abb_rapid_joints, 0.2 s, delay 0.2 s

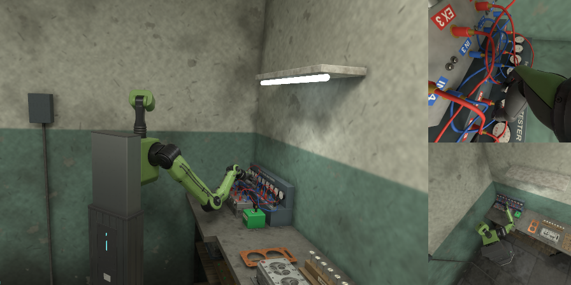R joints 26 30 95 -65 -38, 629 -454 955, 27 -79 -56, 95 33 -1, 14, tips 17 27 107, 17 68 108, 7 44 74, -10 40 66. Torso joints 666. Base. Camera -1016 -1001 1513, 87 46 -16, 48 -88 5
MoveAbsJ [25.6,30.2,95.3,-64.6,-37.9], vmax, fine, tool0;
g_MoveTo 14.2;
Set_thumb [17.0,26.5,106.7];
Set_index [17.2,67.6,107.5];
Set_middle [6.6,43.8,74.4];
Set_ring [-9.9,40.4,66.2];
Set_torso [666.3];
Set_base [0.0,0.0,0.0];

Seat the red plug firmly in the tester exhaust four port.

MoveAbsJ [25.0,31.6,89.7,-58.4,-36.5], vmax, fine, tool0;
g_MoveTo 14.0;
Set_thumb [17.0,26.6,106.7];
Set_index [17.5,68.1,107.7];
Set_middle [6.6,43.8,74.5];
Set_ring [-9.9,40.6,66.1];
